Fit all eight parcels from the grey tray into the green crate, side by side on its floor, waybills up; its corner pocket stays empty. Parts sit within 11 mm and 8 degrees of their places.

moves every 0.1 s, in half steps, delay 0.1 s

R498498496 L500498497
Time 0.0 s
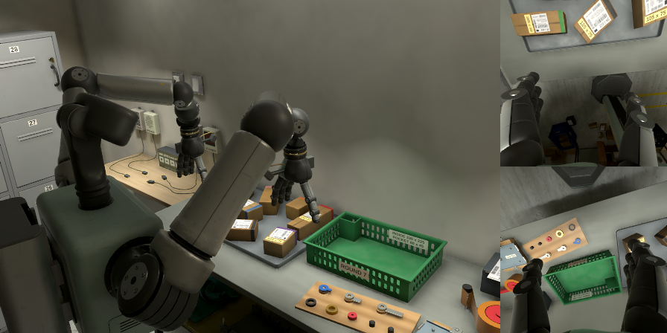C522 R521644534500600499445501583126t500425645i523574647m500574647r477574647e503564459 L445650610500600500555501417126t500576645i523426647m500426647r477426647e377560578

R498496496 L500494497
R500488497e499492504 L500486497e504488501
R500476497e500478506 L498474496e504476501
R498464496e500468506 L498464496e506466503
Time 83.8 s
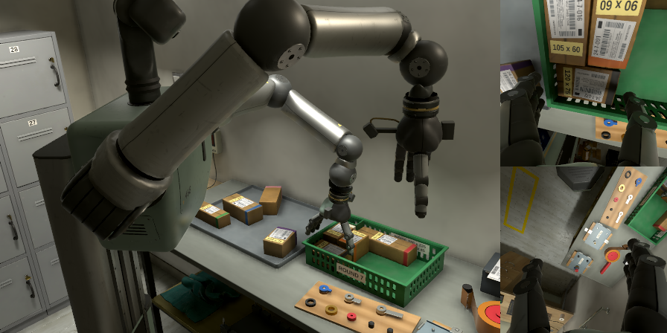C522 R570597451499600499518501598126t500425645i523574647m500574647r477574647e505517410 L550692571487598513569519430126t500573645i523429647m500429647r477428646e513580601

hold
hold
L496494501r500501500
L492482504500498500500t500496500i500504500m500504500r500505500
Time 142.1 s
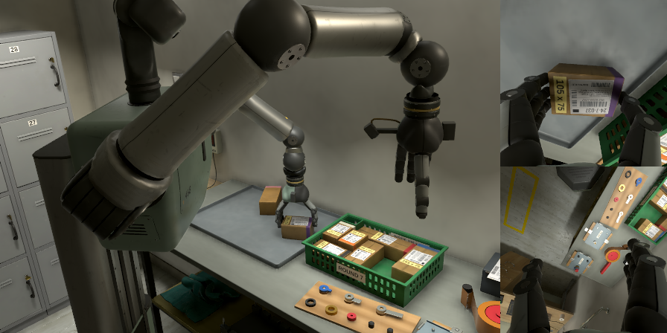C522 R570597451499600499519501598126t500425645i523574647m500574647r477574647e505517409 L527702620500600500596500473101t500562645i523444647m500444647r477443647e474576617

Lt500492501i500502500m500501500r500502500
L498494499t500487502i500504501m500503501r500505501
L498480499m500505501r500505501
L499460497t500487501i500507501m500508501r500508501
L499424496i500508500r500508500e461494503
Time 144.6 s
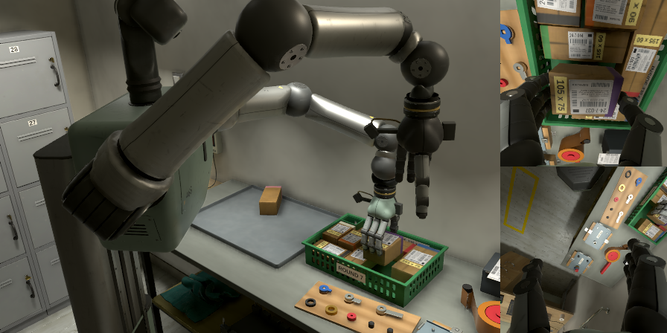C522 R570597451499600499518501598126t500425645i523574647m500574647r477574647e505516409 L585685553500600501571499570097t500560645i523445647m500445647r477445647e526584588

hold
L497496501
L499496504502498501500
L499500504
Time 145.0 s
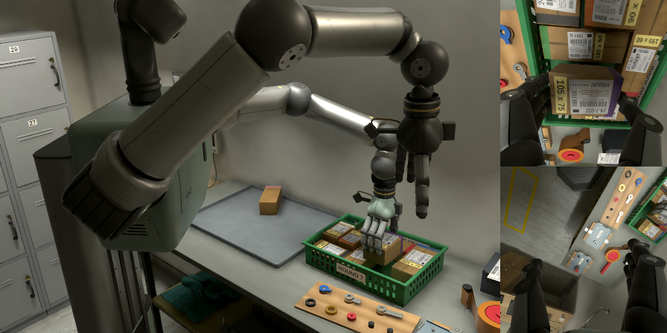C522 R570597451499600499519501598126t500425645i523574647m500574647r477574647e505516409 L585685554500600501571499570097t500560645i523445647m500445647r477445647e526584588

L498506499
L497510497
L499510496
L500510494
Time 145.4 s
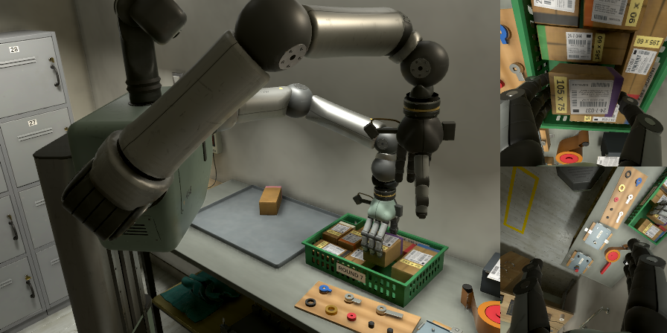C522 R570597451499600499518501598126t500425645i523574647m500574647r477574647e505516409 L585687554500600501571499571097t500560645i523445647m500445647r477445647e527585587

L500510494
L499508496
L499508497
L496506499
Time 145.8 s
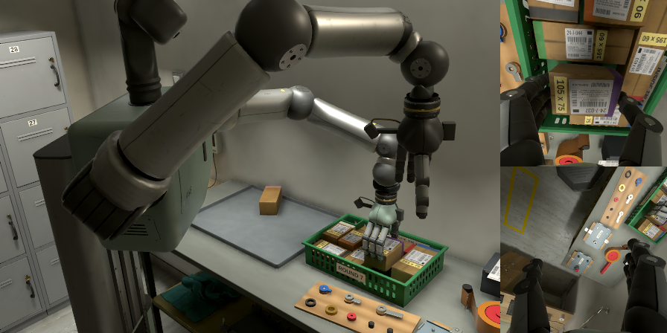C522 R570597451499600499518501598126t500425645i523574647m500574647r477574647e505516409 L585690553500600501571499571097t500560645i523445647m500445647r477445647e528586586

L495506502
L495508502
L496512501
L497520497
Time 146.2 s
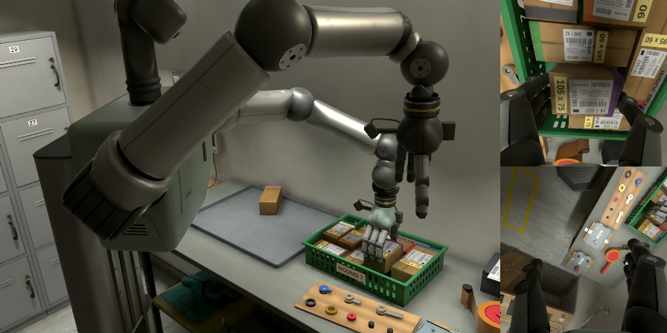C522 R570597451499600499518501598126t500425645i523574647m500574647r477574647e505516409 L585692554500600501571499571097t500560645i523445647m500445647r477445647e528587585

L499526497
L497528497
L496524499
L499516497
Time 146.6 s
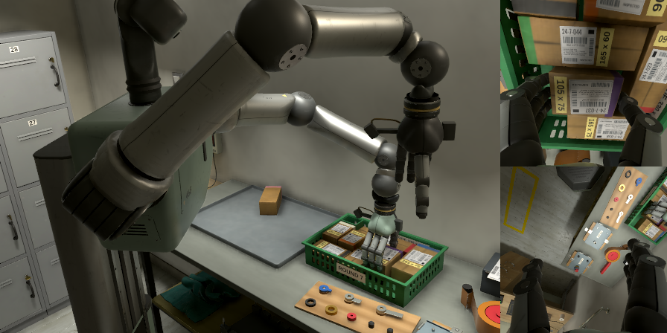C522 R570597451499600499519501598126t500425645i523574647m500574647r477574647e505516409 L585699553500600501571499571097t500560645i523445647m500445647r477445647e528590584

L499508497
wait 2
L496496499
hold
L498498499t500491501i500504500m500504500r500504500
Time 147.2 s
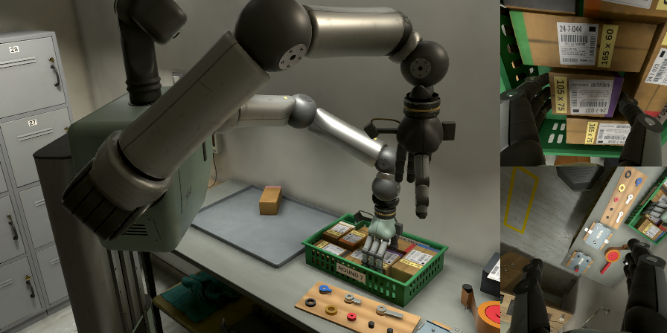C522 R570597451499600499518501598126t500425645i523574647m500574647r477574647e505516409 L585701553500600501571499571097t500560645i523445647m500445647r477445647e529592583

L498500499t500497500i500501500m500501500r500501500e507496492
Lt500501500i500499500m500499500r500499500
hold
Lt500501500i500499500m500499500r500499500
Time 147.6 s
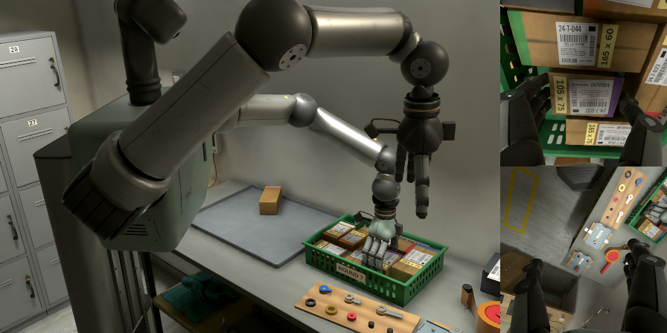C522 R570597451499600499519501598126t500425645i523574647m500574647r477574647e505516409 L585701553500600501571499571101t500562644i523443646m500443647r477443647e529591583

hold
Lt500502500i500497500m500497500r500497500
L496492499504502495500t500506500i500493500m500493500r500493500
L496488499508502488500m500494500r500494500
L501484503514500486500t500502500
L509482510514500486500
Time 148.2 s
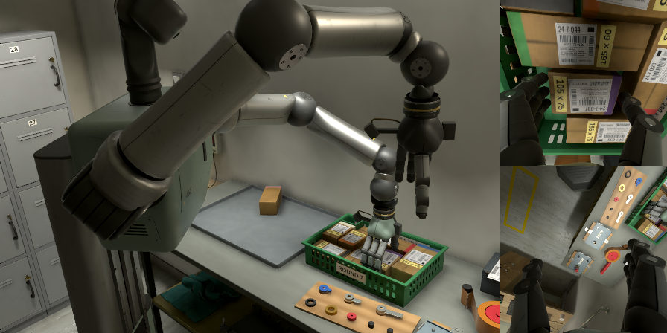C522 R570597451499600499518501598126t500425645i523574647m500574647r477574647e505516409 L585700554504600504571494570111t500566644i523438647m500438647r477437647e528590584

L517486517510500491500
L522494522
L517496517
L507496509
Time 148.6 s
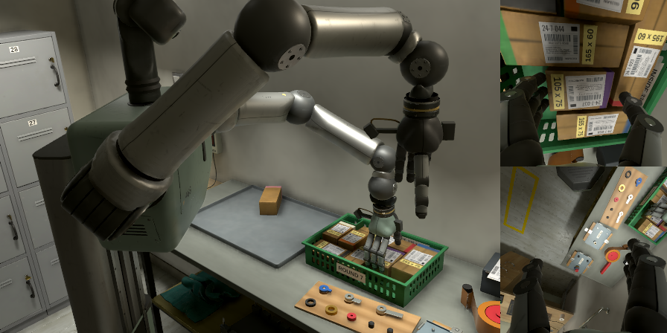C522 R570597451499600499519501598126t500425645i523574647m500574647r477574647e505517410 L589698557511599511570484569112t500566644i523436646m500436647r477436647e528589584

L498484499
L494474494498500499500
L493470495494500504500
L494474498493500508500
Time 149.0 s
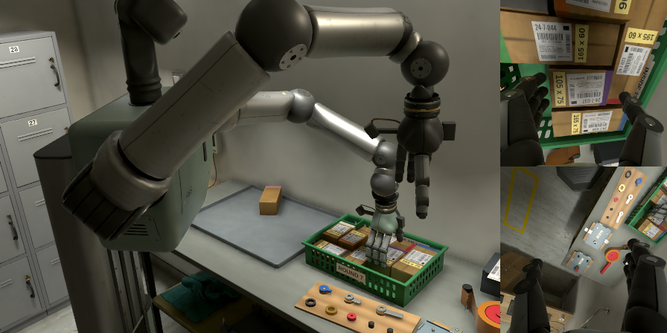C522 R570597451499600499518501598126t500425645i523574647m500574647r477574647e505516409 L590695558511599511570485569112t500566644i523436646m500436647r477436647e528588585

L497484497495500507500
hold
L499496497
hold
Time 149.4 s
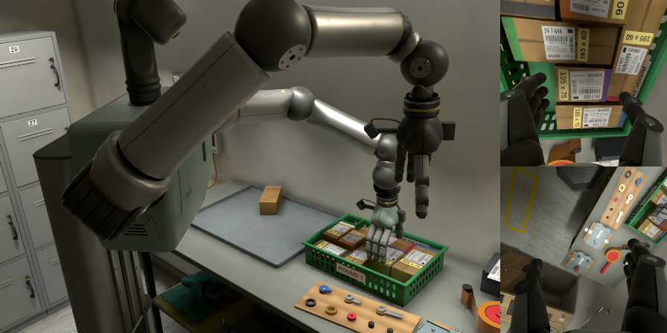C522 R570597451499600499519501598126t500425645i523574647m500574647r477574647e505517410 L590692558506600507571490570112t500566644i523436646m500436647r477436647e528587585

L496494499t500495500i500502500m500502500r500502500
L492482504500502500500t500492500i500506500m500505500r500505500
L487466512503504499500m500505500r500505500
L470452538509508499500i500505500m500505500r500505500
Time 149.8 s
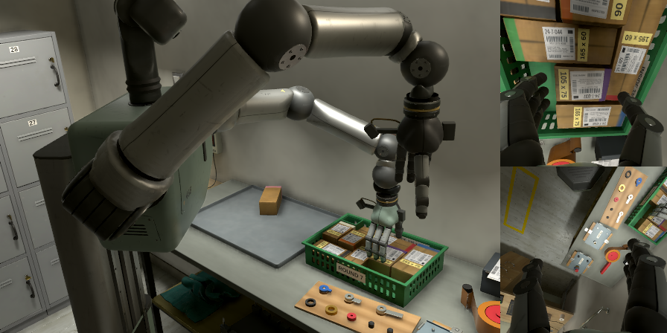C522 R570597451499600499518501598126t500425645i523574647m500574647r477574647e505516409 L589691558506600507571490569107t500563644i523438646m500438647r477438647e527586586

L450446565515514501500t500502501i500501500m500501500r500501500
L435454583519520500500t500498502i500503501m500502501r500503501
L427464593521522501500t500500501i500501500m500501500r500501500
L426474597523522502500i500502500
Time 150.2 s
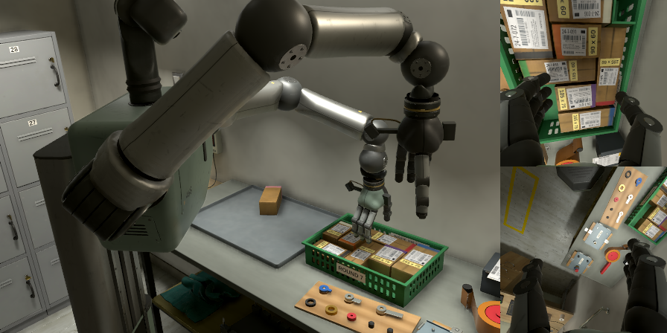C522 R570597451499600499518501598126t500425645i523574647m500574647r477574647e505516409 L580681571508598516578484561101t500561645i523442646m500442647r477442647e518581596

L428482596522522504500t500495500i500503500m500503500r500503500
L426488595524522504500t500500499i500499500m500499500r500501500
L426490595524522504500t500500499i500499500m500499500r500499500
L426492595523522506500m500499500r500499500
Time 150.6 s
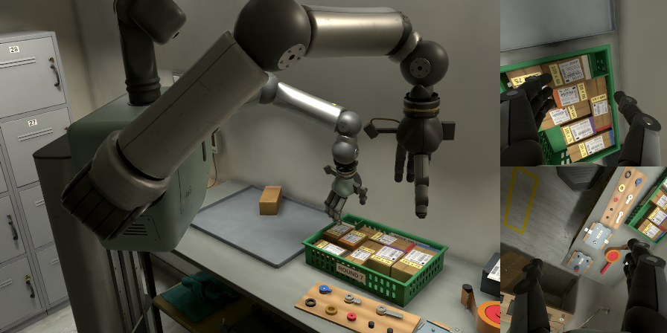C522 R570597451499600499519501598126t500425645i523574647m500574647r477574647e505517409 L564677593510595531587477543096t500558646i523445647m500444647r477444647e502578608

L425496599523520506500
L425498599523520506500
L426500595523520508500
L426502595525520509500
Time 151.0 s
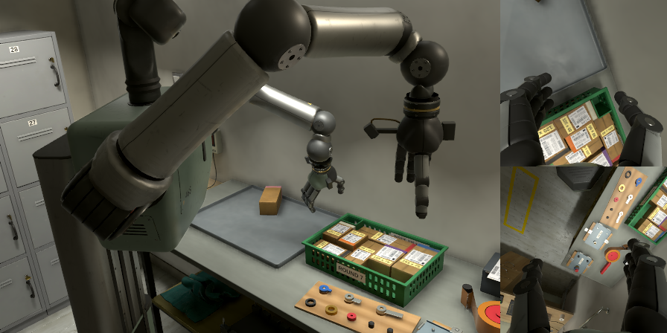C522 R570597451499600499519501598126t500425645i523574647m500574647r477574647e505517409 L549676614512589544594475524098t500559645i523444647m500443647r477443647e485577615

L426506597525520509500e416496515
L426508597524520511500
L428508597524518511500
L426512597524518511500
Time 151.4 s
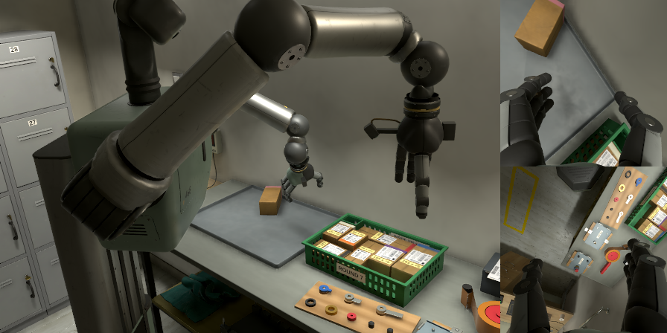C522 R570597451499600499518501598126t500425645i523574647m500574647r477574647e505517409 L533677636513581557598480506098t500559645i523444647m500443647r477443647e466575618

L426516595524518511500
L429518594523518512500
L430524592523516512500e484486498
L434532585521514512500e509492499
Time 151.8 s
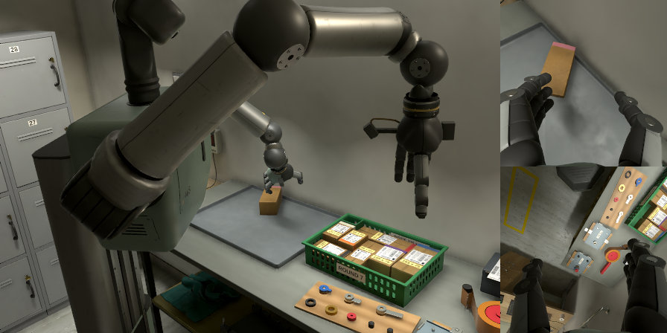C522 R570597451499600499519501598126t500425645i523574647m500574647r477574647e505517410 L518681658514571569599490490098t500559645i523444647m500443647r477443647e455570618

L444536574518512509500e535500502
L464534547513510507500e545510503
L485524518e540510501
L495512502502502501500
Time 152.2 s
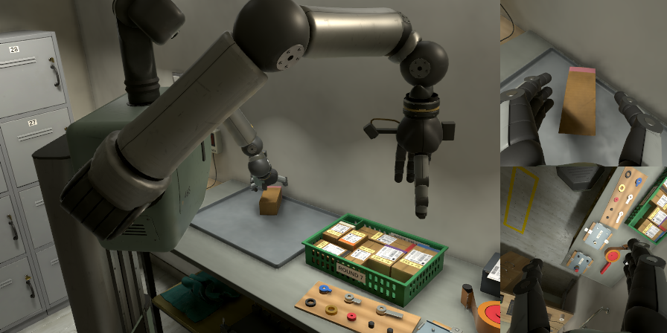C522 R570597451499600499518501598126t500425645i523574647m500574647r477574647e505517410 L506688674516562577598499481098t500559645i523444647m500443647r477443647e460570618

hold
hold
hold
L495512496
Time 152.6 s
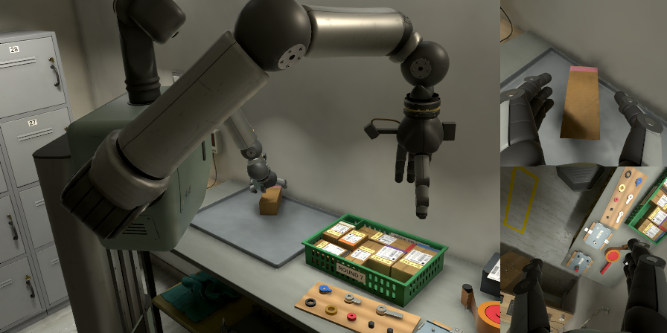C522 R570597451499600499518501598126t500425645i523574647m500574647r477574647e505517409 L506690674516562577598500480098t500559645i523444647m500443647r477443647e463571618

L496528494e541518498
L498542493e559530495
L498550495
L498546495
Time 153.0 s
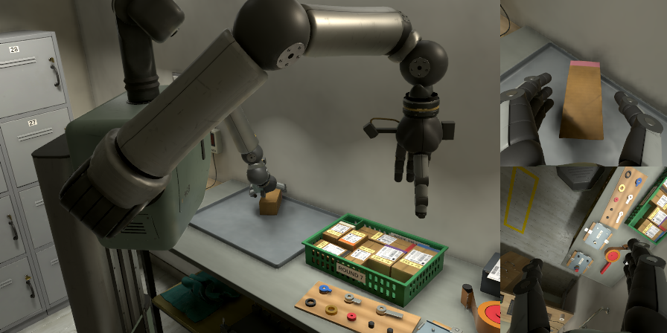C522 R570597451499600499519501598126t500425645i523574647m500574647r477574647e505516409 L505696674516562577598500480098t500559645i523444647m500443647r477443647e470574618

L497534497
L496518499
L494506498
hold
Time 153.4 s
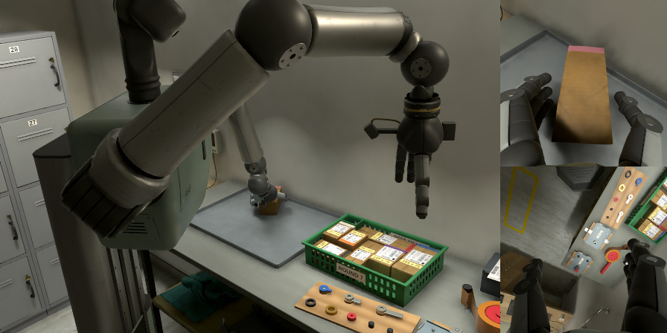C522 R570597451499600499518501598126t500425645i523574647m500574647r477574647e505516409 L505704673516562577598500480098t500559645i523444647m500443647r477443647e478580616

hold
L501502498t500497500i500502500m500501500r500501500
L500506500t500494500i500505500m500504500r500505500
L498504499
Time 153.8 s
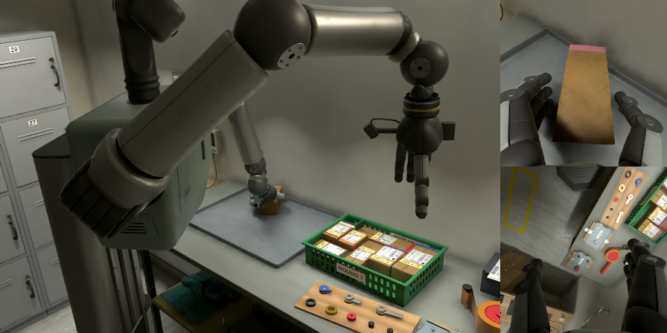C522 R570597451499600499519501598126t500425645i523574647m500574647r477574647e505516409 L505704673516562577598500480098t500559645i523444647m500443647r477443647e478581616

Li500505500m500504500r500505500
L497498497i500505500m500505500r500505500
Lt500498500i500505500r500505500
Lt500498500i500505500m500505500r500505500
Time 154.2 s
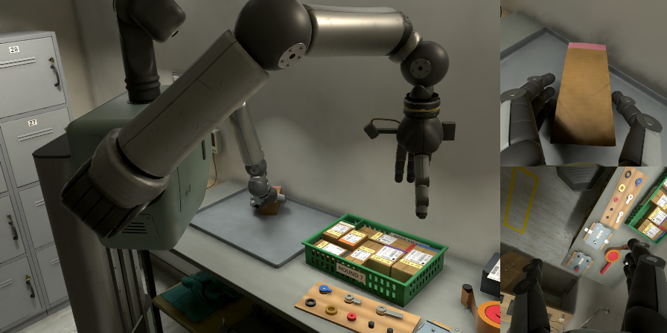C522 R570597451499600499518501598126t500425645i523574647m500574647r477574647e505516409 L505705673516562577598500480088t500554645i523450647m500448647r477449647e479581616

Lt500497500i500505500m500505500r500505500
Lt500496500i500505500m500505500r500505500
Lt500496500i500505500m500505500r500505500
Lt500496500i500505500m500505500r500505500
Lt500496500i500505500m500505500r500505500
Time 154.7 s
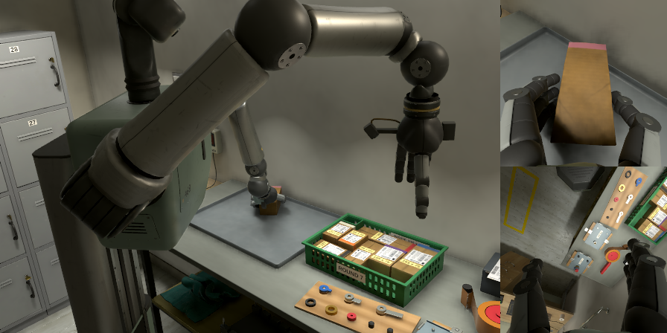C522 R570597451499600499519501598126t500425645i523574647m500574647r477574647e505516409 L505705673516562577598500480077t500550645i523457647m500455647r477457647e479581616

Lt500496500i500505500m500505500r500505500
Lt500495500i500505500m500505500r500505500
Li500505500m500505500r500505500
Lt500495500i500501500m500505500r500505500
Lt500500501i500499500m500505500r500499500
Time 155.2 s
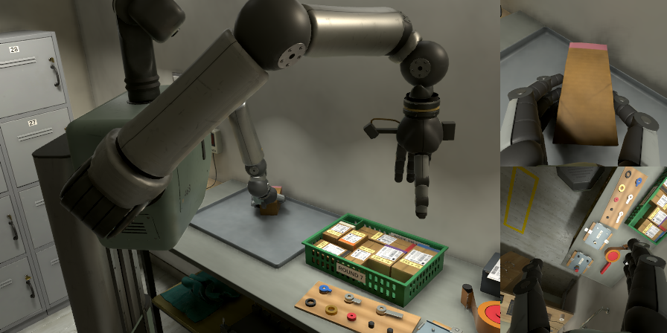C522 R570597451499600499518501598126t500425645i523574647m500574647r477574647e505516409 L505705673516562577598500480066t500546645i523463647m500462647r477463647e479581616

Lt500499500i500501500m500501500r500501500
Lt500494500i500503500m500502500r500503500
Lt500488499i500506499m500504499r500506499
Lt500485498i500508499m500507499r500507499
Lr500507499
Lt500485498i500508499m500508499r500508499
L496496499t500486499
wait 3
L499484496496492501500
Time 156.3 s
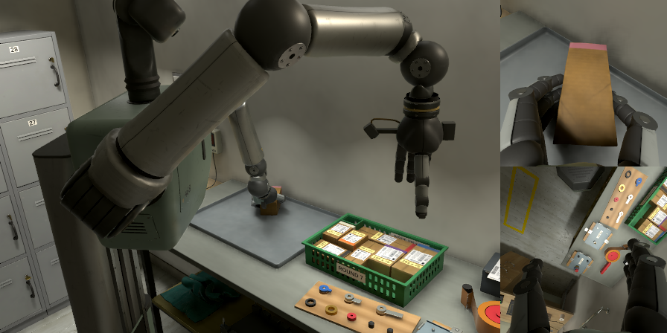C522 R570597451499600499518501598126t500425645i523574647m500574647r477574647e505516409 L505705673516562577598500480062t500543645i523464646m500464647r477463647e479581616

L500472494487484502500
L503464492476476502500
L501458490467468503500
L503458486464464500500
